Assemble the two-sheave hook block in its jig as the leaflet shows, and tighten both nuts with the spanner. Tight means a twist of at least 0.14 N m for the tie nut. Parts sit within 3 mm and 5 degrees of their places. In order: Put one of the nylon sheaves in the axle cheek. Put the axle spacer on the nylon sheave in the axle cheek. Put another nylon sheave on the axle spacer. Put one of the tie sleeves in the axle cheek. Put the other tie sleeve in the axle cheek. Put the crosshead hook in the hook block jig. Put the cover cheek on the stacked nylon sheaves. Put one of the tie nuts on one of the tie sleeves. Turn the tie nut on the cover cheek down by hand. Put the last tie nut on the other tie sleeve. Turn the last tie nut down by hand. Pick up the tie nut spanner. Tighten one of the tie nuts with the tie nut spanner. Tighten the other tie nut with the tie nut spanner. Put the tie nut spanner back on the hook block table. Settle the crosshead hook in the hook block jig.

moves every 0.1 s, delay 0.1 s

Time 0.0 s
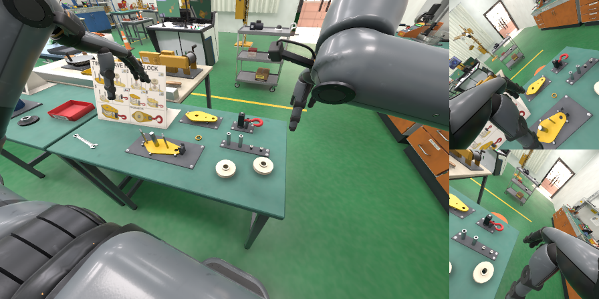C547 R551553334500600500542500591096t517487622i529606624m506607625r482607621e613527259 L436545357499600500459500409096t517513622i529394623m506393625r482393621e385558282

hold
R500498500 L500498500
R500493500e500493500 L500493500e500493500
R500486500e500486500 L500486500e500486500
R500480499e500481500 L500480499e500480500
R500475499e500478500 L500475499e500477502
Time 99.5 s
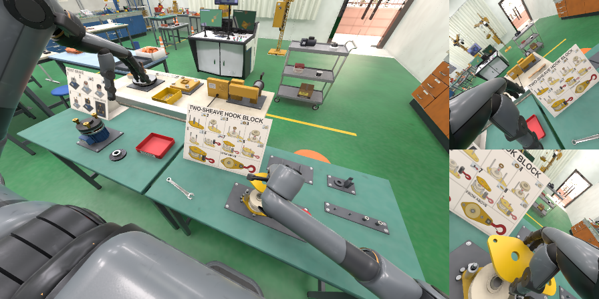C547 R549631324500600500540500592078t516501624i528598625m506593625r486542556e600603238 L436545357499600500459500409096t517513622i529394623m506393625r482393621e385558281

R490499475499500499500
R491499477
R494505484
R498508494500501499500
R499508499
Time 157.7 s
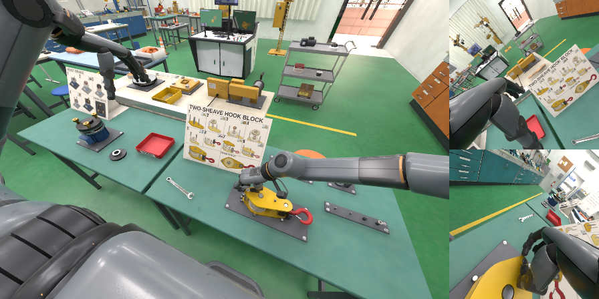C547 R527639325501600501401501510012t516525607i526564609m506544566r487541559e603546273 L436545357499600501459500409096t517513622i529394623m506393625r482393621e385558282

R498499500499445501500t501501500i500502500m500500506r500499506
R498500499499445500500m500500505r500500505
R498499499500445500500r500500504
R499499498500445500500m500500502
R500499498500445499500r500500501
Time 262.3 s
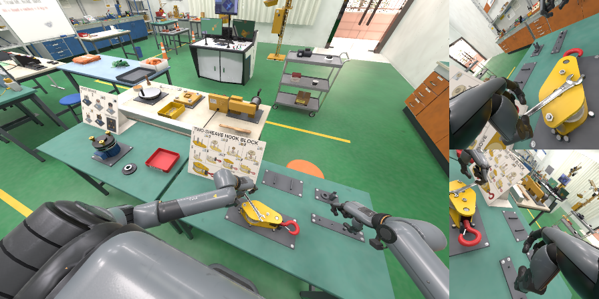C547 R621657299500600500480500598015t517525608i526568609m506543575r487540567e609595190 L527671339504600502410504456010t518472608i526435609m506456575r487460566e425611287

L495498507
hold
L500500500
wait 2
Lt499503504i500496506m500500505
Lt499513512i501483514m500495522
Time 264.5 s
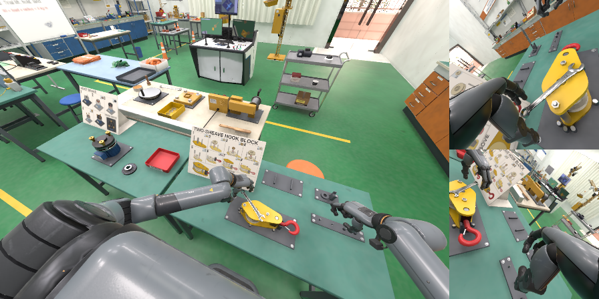C547 R621657299500600500480500598015t517525608i526568609m506543575r487540567e609595190 L525674341504600503409505460061t517496624i527418625m506419625r487460566e424610289

Lt500490500i499507500m500505500
Lt500489500i499505500m500504500
Lt500489500i500503500
Lt500499500i500503500m500503500
Lt500500499i500501500m500501500
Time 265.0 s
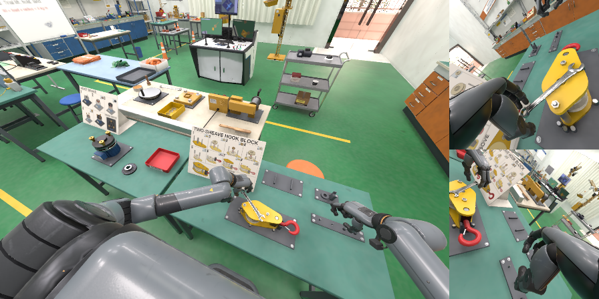C547 R621657299500600500480500598015t517525608i526568609m506543575r487540567e609595190 L525674341504600503409505460034t517480624i526429625m506429625r487460566e424610289

Lt500499500
Lt500494499i500502499m500502499r500500499
Lt500498500i500499500m500499500r500500501
Lt500499500i500501500m500501500r500500501
Lt500500501i500499500m500499500r500500501
Lt500498500i500502500m500502500
Lt500495500i500505500m500505500
L500500500499499499500t500494500i500504500m500504500
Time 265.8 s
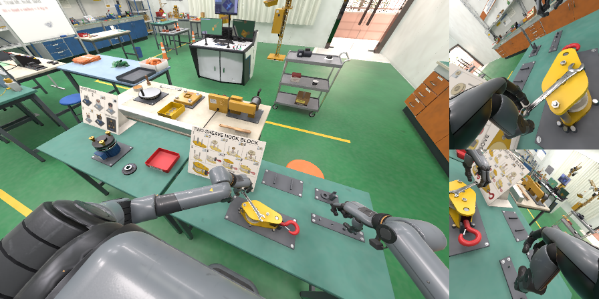C547 R621657299500600500480500598015t517525608i526568609m506543575r487540567e609595190 L525674341505600503409505460030t517477624i526431624m506431624r487460567e424610289

Li500505500m500504500
Lt500496500i500505500m500505500
Lt500496500
Lt500495500i500505500m500505500
Lt500495500i500505500m500505500
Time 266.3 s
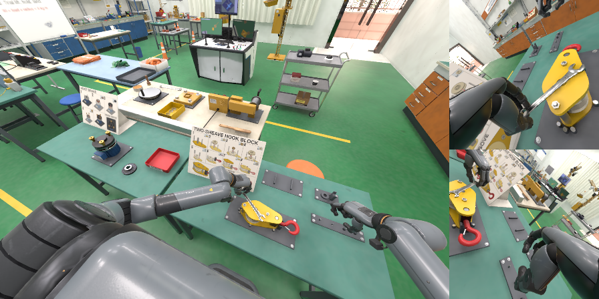C547 R621657299500600500480500598015t517525608i526568609m506543575r487540567e609595190 L525674341505600502409506459016t517470624i525438625m506438624r487460567e424610289

Lt501493498i500503499m500503499r500500499
Lt502478492i499510496m500509495r500500497
Lt505464483i499516492m500515491
Lt505462480i498519491m500518490r500500497
Lt505463481i498520491m500519490r500500497
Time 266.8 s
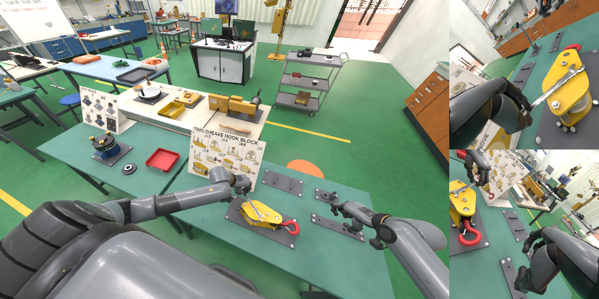C547 R621657299500600500480500598015t517525608i526568609m506543575r487540567e609595190 L525674341505600502409506459011t517467623i525439624m506440624r487460564e424610289

Lr500500497
Lt506465483i498522492m500518491r500500497
Lt505471487i498518493m500515493r500500497
Lt504476490i499516494m500513494
Lr500499497
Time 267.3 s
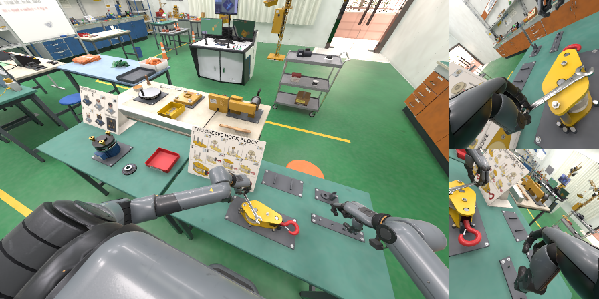C547 R621657299500600500480500598015t517525608i526568609m506543575r487540567e609595190 L525674341505600502409506459010t516466623i525439625m506440624r487460560e424610289

Lm500513494
hold
Lr500499499
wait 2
L499493500
L498486500
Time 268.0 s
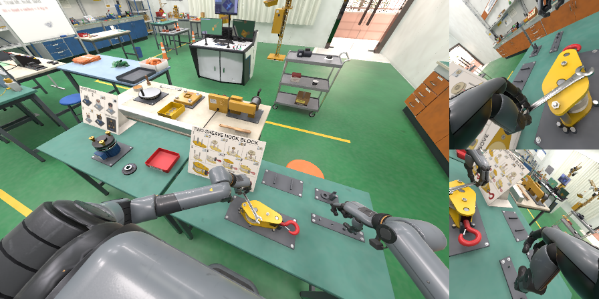C547 R621657299500600500480500598015t517525608i526568609m506543575r487540567e609595190 L525674341505600502409506459010t516466623i525439624m506440624r487458557e423610289

L495477499500497500500
L490472498500494500500e487494497
L482475497499489499500
L475484495498485498500t505473488i499516493m500513494r500499499
L471493494498482498500t506469486i498518493m500515493
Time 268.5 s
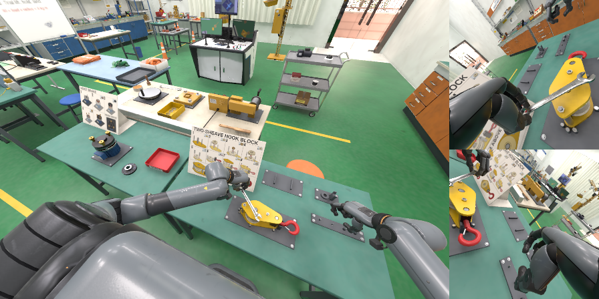C547 R621657299500600500480500598015t517525608i526568609m506543575r487540567e609595190 L519662340506600502415506448010t516466623i525439624m506440624r487458557e416608283

L469500494499480499500t506466483i498520491m500517492
L469503494499480499500t506464482i498521491m500517491
L469503493498480498500
L470504491498480498500i498522491
L472505490499480498500
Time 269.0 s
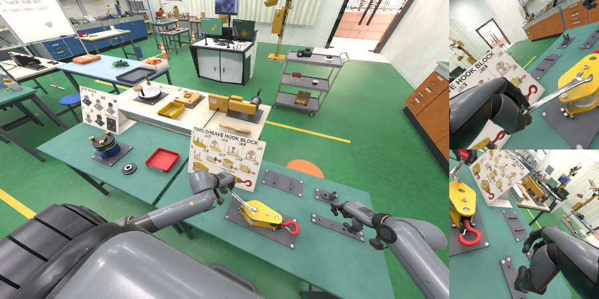C547 R621657299500600500480500598015t517525608i526568609m506543575r487540567e609595190 L503662336509600502439507421009t517466623i525439624m506441623r486457556e411610262

L475505488499479498500
L478504487499479498500
L481505485498480499500
L482505485498480499500
L481505485499480498500
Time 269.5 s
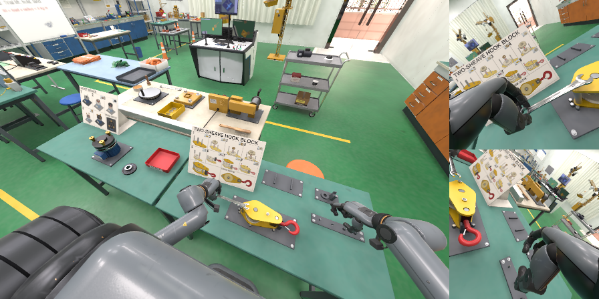C547 R621657299500600500480500598015t517525608i526568609m506543575r487540567e609595190 L491664329512599503472506404009t516466623i525439625m506441623r486457556e416611238

L481505486499481498500
L485504488499485499500
L490503491499489499500
L495502496499494499500m500516493
hold
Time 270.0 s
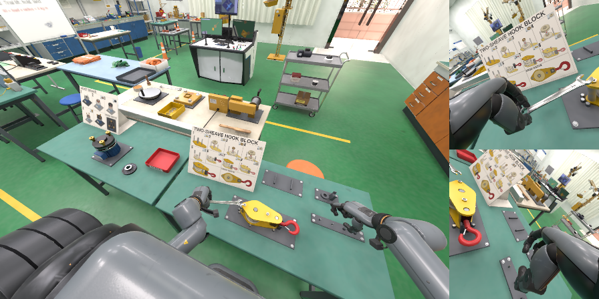C547 R621657299500600500480500598015t517525608i526568609m506543575r487540567e609595190 L483666323513599505500505400009t516466623i525439625m506441623r486457556e423610225

hold
hold
Lt507464482i498522490r500504502
hold
Lr500504502
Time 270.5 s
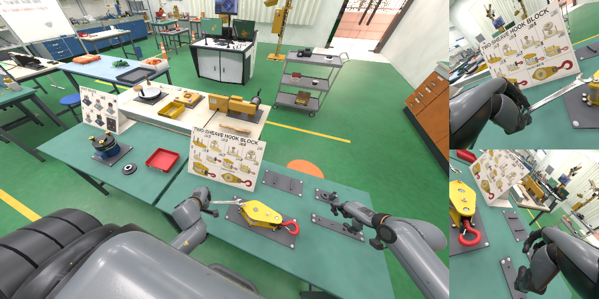C547 R621657299500600500480500598015t517525608i526568609m506543575r487540567e609595190 L483666323513599505501505400010t517466623i525439625m506441624r487459557e423610225

Lr500502502
hold
hold
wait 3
L500505501502502501500
L499510502502503502500
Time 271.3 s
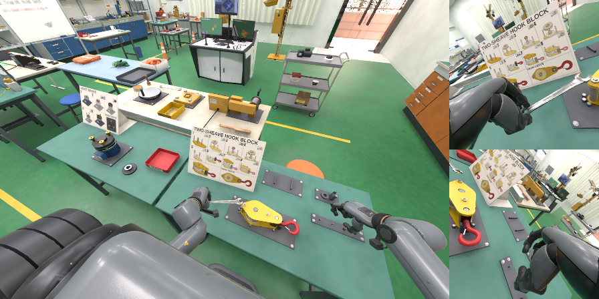C547 R621657299500600500480500598015t517525608i526568609m506543575r487540567e609595190 L483666323513599505500505400009t517466623i525439625m506442624r487462560e422610225

L499510502501503501500
L500508502
L500508500
L500507500
hold
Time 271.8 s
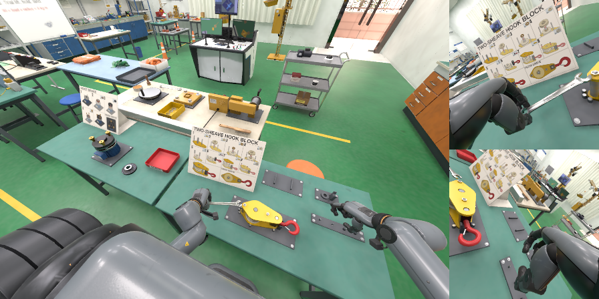C547 R621657299500600500480500598015t517525608i526568609m506543575r487540567e609595190 L483672324512599506497507400009t517466623i525439625m506442624r487462560e423610226

L500501500
L500500500
hold
L500499499501500500500
L502497496502500500500e500498497
L505496494502500500500e501498495
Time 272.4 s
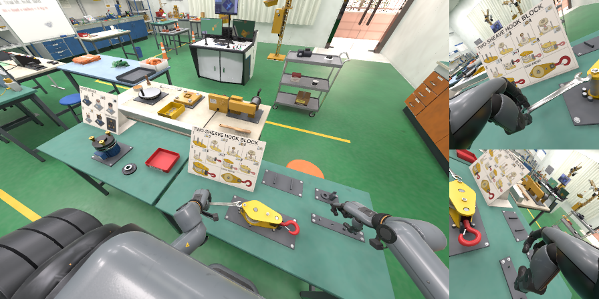C547 R621657299500600500480500598015t517525608i526568609m506543575r487540567e609595190 L483672323512599508497508400009t517466623i525439625m506442623r487462560e423610225

L504500495502500500500e503499495
L502505497e504500497
L501505498e502500499
hold
hold
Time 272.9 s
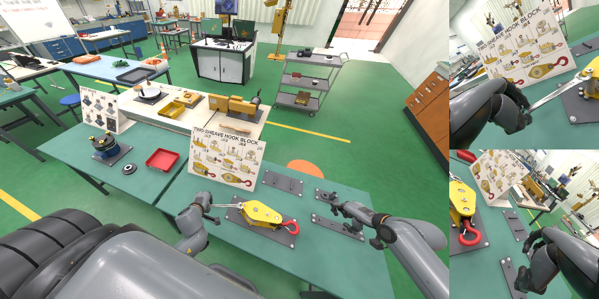C547 R621657299500600500480500598015t517525608i526568609m506543575r487540567e609595190 L484673322512599509497510401009t517466623i525439625m506442624r487462560e424610224

hold
L500499500
L501499500
L502499500
L503499500
hold
L502500499
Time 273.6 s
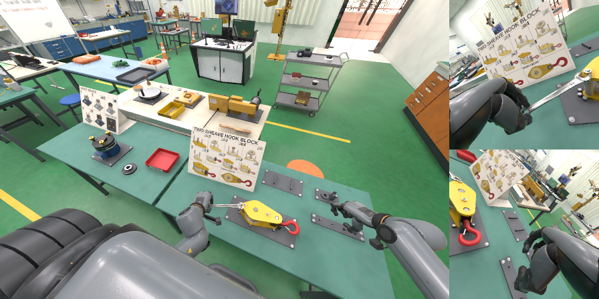C547 R621657299500600500480500598015t517525608i526568609m506543575r487540567e609595190 L485673322512599509497510401009t517466623i525439625m506442624r487462560e424610224

L501500497500499500500
L501500494500497500500
L501499489500493500500
L502500485500490500500e510496486
L503500483500488500500e505496491
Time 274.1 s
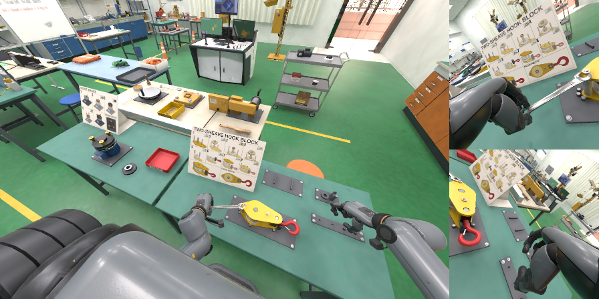C547 R621657299500600500480500598015t517525608i526568609m506543575r487540567e609595190 L486673317511599510506510401009t517466623i525439625m506442624r487462560e428609219

L504500483500488500500e503497493
L504500485500489500500e505498494
L504500488500490500500e505499496
L504500494e500501502
L503500499e496502506
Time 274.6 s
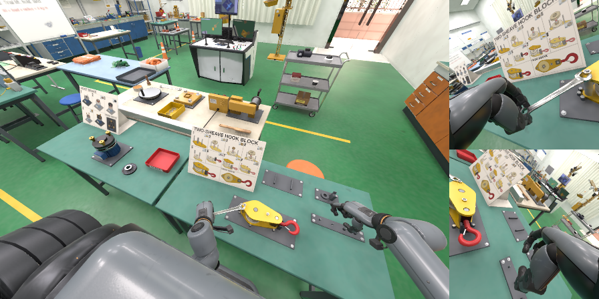C547 R621657299500600500480500598015t517525608i526568609m506543575r487540567e609595190 L488673310508599512524510403009t517466623i525439625m506442624r487462560e430608217

Le496502505
hold
hold
hold
L502500501500499500500e498502504
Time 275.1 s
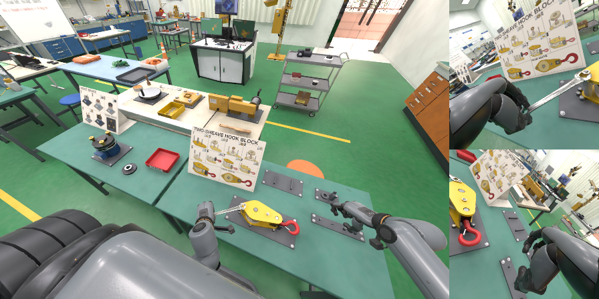C547 R621657299500600500480500598015t517525608i526568609m506543575r487540567e609595190 L488673311508599512523510403009t517466623i525439625m506442624r487462560e429609218

L504500502e497503508
L504500502e499503506
L504499503
L501500506500504499500
L499500510500508499500
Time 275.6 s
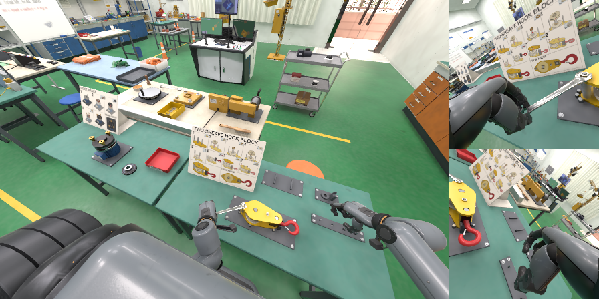C547 R620657299500600500480500598015t517525608i526568609m506543575r487540567e609595190 L490673312509599512522510403009t517466623i525439625m506442624r487462560e428610221

L497500517500513500500
L497499522500516500500
L498499524500518500500
L500499524500518500500
L503499524501518499500
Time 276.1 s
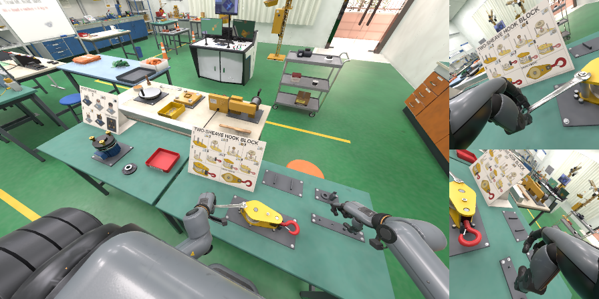C547 R621657299500600500480500598015t517525608i526568609m506543575r487540567e609595190 L488673323511599509494509401009t517466623i525439625m506442624r487462560e418611234

L505499523501518499500
R501500499 L507499522500518499500e478495543
L509499522500518500500e480493546
L512499522500519500500
L514499520500518499500
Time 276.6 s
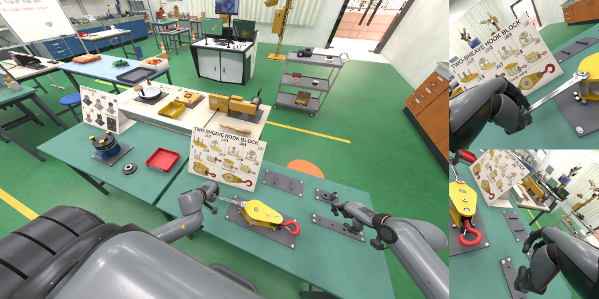C547 R621656299500600500480500598015t517525608i526568609m506543575r487540567e610595189 L491673336513599505462509408010t518467623i525439625m506442624r487462560e408608256

L514499516500516499500
L514499512500513499500
L514499509500511499500
L513499506500510499500
R502501499 L511499503500507499500
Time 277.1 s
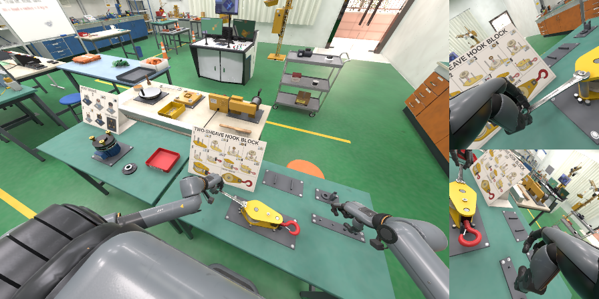C547 R621656299500600500480500598015t517525608i526568609m506543575r487540567e610595189 L495673344514599502442509419010t517467623i525440625m506442624r487462560e405602273

L510499500500505499500
hold
hold
hold
L505499493499498498500
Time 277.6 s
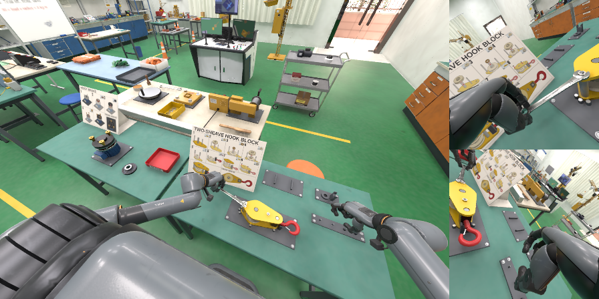C547 R621656299500600500480500598015t517525608i526568609m506543575r487540567e610595189 L495673345514599501439510421010t517467623i525440625m506442624r487462560e405601276

L503499490499496498500
R501500500 L502499490500495499500
L502500491500496500500
L502500493
L502500495
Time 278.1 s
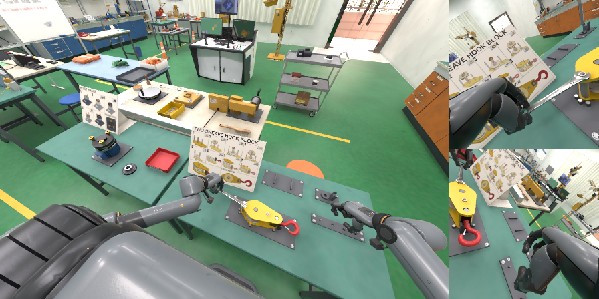C547 R621656299500600500480500598015t517525608i526568609m506543575r487540567e610595190 L494672343514599502445510417010t517467623i525439625m506442624r487462560e405603271

L500500497500500499500
L497499498
L495499499
R500500499 L494498501
L495493501
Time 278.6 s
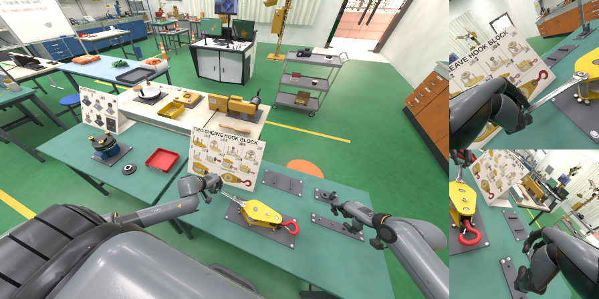C547 R620657299500600500480500598015t517525608i526568609m506543575r487540567e609595190 L492672344515599502445510417009t518467623i525439625m506442623r487462560e402602271

L499487500
L509484497499501500500
R500500500 L521484494499503500500
L535490491500505499500
L547496486499506498500e521515513
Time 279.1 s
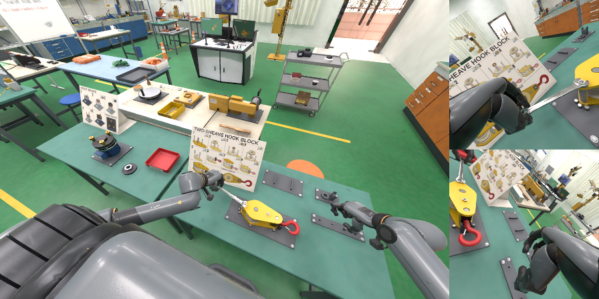C547 R621656299500600500480500598015t517525608i526568609m506543575r487540567e610595189 L497665344512599503442510419010t517467623i525440624m506442623r487462560e404601274

R503501498 L560501478498507496500e528520513
R507502495 L552503486500506500500e529519513
R504501497 L539504489499505500500
R498499501 L522503494499503499500
R495498504 L507502498
